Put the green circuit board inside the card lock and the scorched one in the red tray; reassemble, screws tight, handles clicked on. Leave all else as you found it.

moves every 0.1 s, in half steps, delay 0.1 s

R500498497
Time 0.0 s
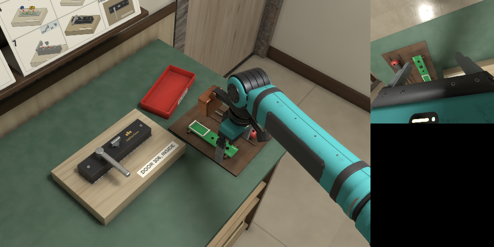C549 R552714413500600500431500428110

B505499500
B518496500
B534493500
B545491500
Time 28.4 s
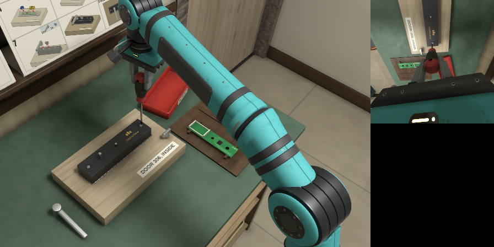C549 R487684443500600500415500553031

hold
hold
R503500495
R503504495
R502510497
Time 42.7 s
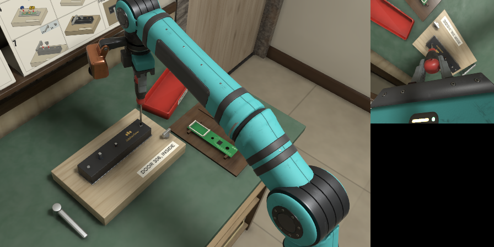C549 R486686442501600501545500411031

R504504498499360502500
R500504500498360499500
R500504497500368497500
R498504496500404497500
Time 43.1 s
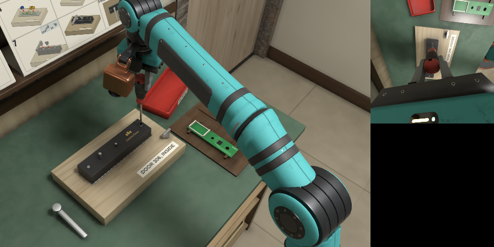C549 R487686443499600500596501473031

hold
R500504497
hold
R504504498499498502500
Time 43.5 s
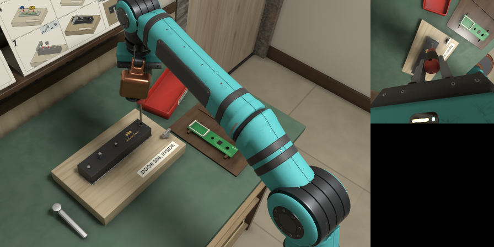C549 R486686442500600501600500504031

hold
hold
hold
R501496498
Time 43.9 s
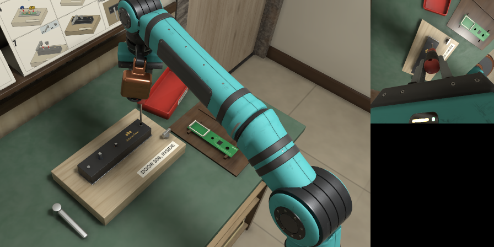C549 R487686442499600501600501504031

R500490500498506499500
R500488500498546499500
R501488496500590500500
R501492498500624500500
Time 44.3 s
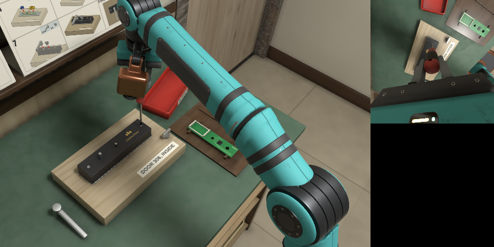C549 R486685443500600500600500490031

R501496498500634500500
R500498500500638500500
R501498496502638501500
R502496497502638501500
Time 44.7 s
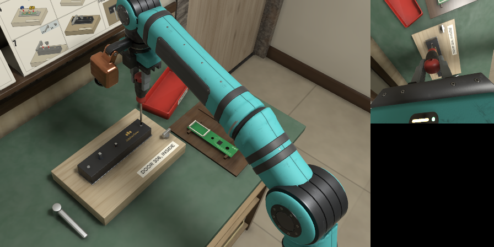C549 R486685443500600499563499422031

R502496497502638501500
R500496500500640500500
R500498500500640500500
R501496498500640500500
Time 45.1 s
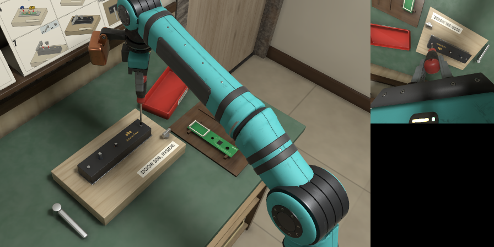C549 R486685443500600500485500401031

R503496500500638500500
R503496500500638500500
R500498497501638498500
R501498496501638498500
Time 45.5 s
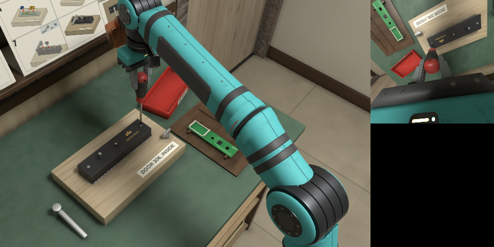C549 R487685443500600499417499445031

R501496496501638498500
R504496498500640500500
R501496498500640500500
R502496497500640500500
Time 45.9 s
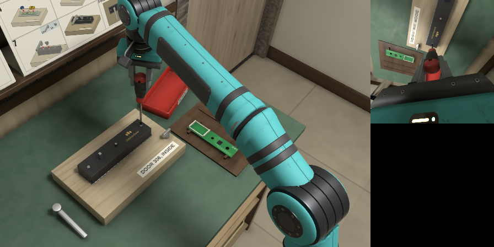C549 R487685443500600500403500524031

R502496497500638500500
R502498497500638500500
R501498496500638500500
R498498499498638499500
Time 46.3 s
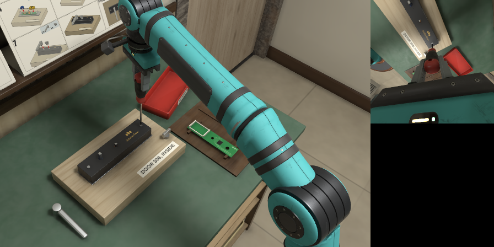C549 R487685443500600500453500588031

R498498499498632499500
R501504496500594500500
R501510496500542500500
R501508496500468500500
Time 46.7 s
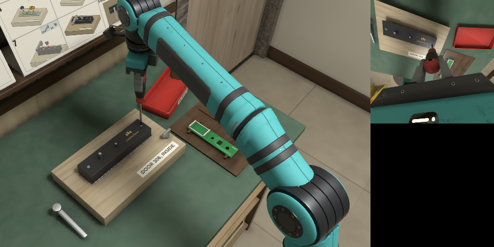C549 R486685442500600500520500598031

R502506497500412500500
R502504501498376499500
R503504500500364500500
R500504503498360499500
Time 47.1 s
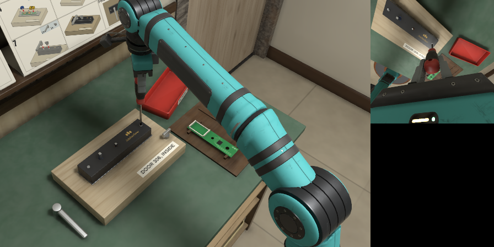C549 R487686442500600500472500596031

R503504500500360500500
R501504498500360500500
R502504497502358501500
R498504496501358498500
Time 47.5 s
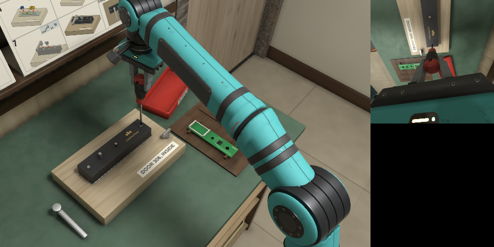C549 R487686443500600500410500544031

R500504500500358500500
R501504498500360500500
R501504498500360500500
R500504497500360500500
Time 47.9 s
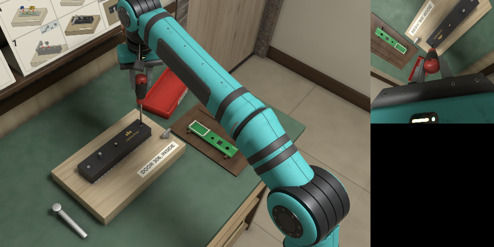C549 R487686443500600500407500463031

R501504498500358500500
R498504499498358499500
R502504497500358500500
R502504497500360500500
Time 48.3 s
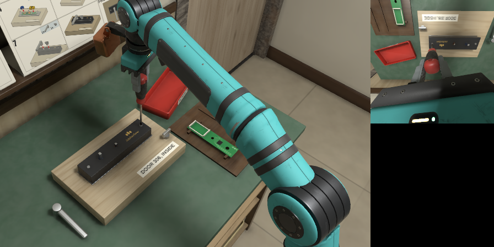C549 R486686443500600500465500406031

R502504497500360500500
R500504500498360499500
R500504500498358499500
R500504500498358499500
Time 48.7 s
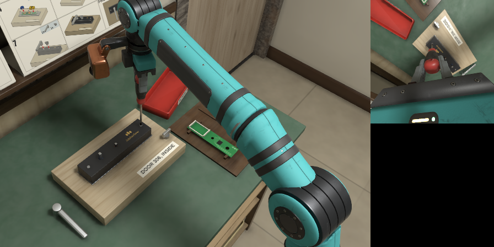C549 R486686442500600501545501411031

R502504497500360500500
R502504497500360500500
R502504497500366500500
R500504500498404499500
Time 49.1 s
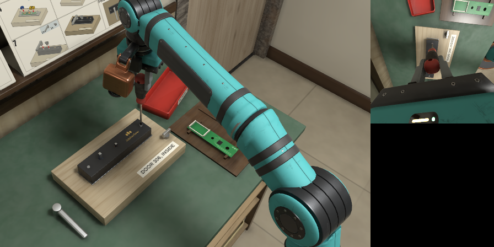C549 R487686442499600501596501473031

hold
hold
hold
R502504497500498500500
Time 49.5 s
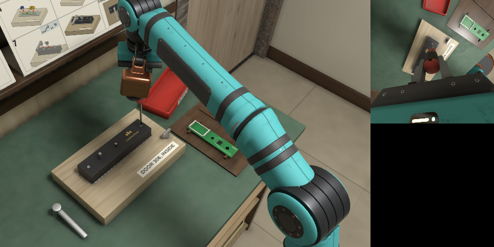C549 R486686443500600500600500504031

hold
hold
R501496498
R500490500498506499500
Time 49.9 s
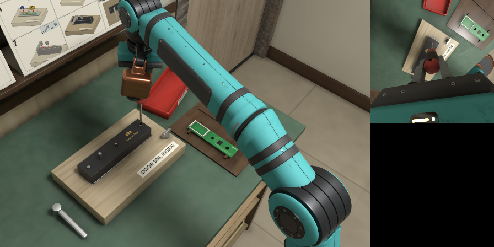C549 R487686442499600500600501504031

R500488500498546499500
R502488497500590500500
R502494497500624500500
R502496494502634501500
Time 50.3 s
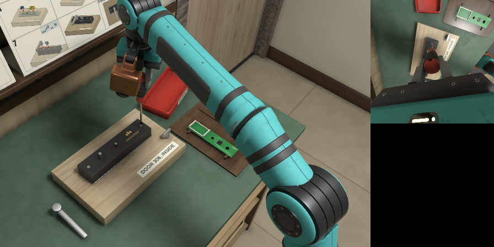C549 R486684443500600500596500473031

R500496500500638500500
R500496500500638500500
R500498500500638500500
R501498498500638500500
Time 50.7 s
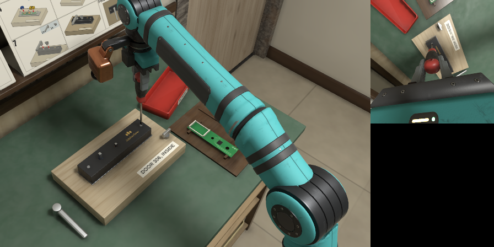C549 R486684443500600499545499411031

R503496495502640501500
R503496495502640501500
R503496500500640500500
R501496498500638500500
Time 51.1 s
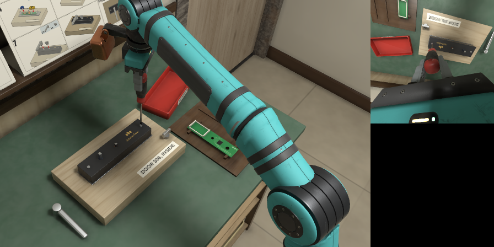C549 R487684443499600500464500407031

R498498499501638498500
R500498497501638498500
R500496497501638498500
R502496497500638500500
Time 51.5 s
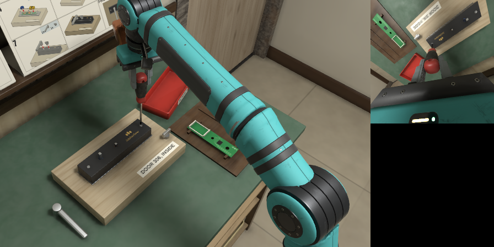C549 R486685443500600500407500463031

R502496497500638500500
R502496497500640500500
R502498497500640500500
R501498496500640500500
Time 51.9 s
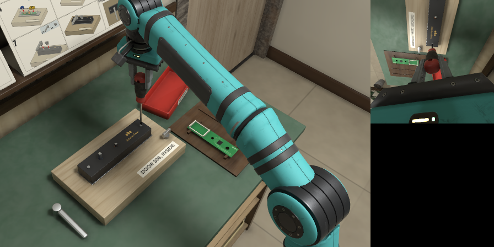C549 R487684443500600500410500544031

R501498496500638500500
R500496497500638500500
R500496497500638500500
R498498499498632499500
